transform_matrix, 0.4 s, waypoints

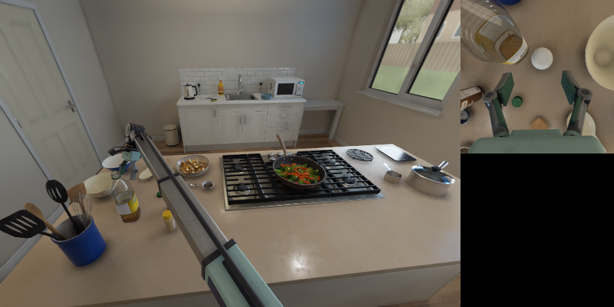R 811 608 179, -39 27 -88, 57 82 0, 76. Camera 45 161 730, 86 -8 -51, -9 -100 0
matrix: -0.722 0.574 -0.385 0.811 0.507 0.819 0.271 0.608 0.471 0.000 -0.882 0.179; gripper: 0.076

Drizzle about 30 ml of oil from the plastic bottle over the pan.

matrix: -0.843 0.347 -0.411 0.804 0.312 0.938 0.152 0.639 0.438 0.000 -0.899 0.123
